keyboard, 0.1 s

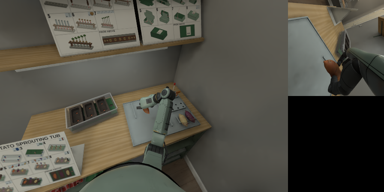R 9 682 554, -9 85 51, -98 2 -20, 23, tips 23 27 129, 24 85 131, 8 54 76, -13 51 68. Base. Camera 798, 0 71 70, 100 0 0

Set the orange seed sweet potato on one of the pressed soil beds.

> a18 r2 s1 x15
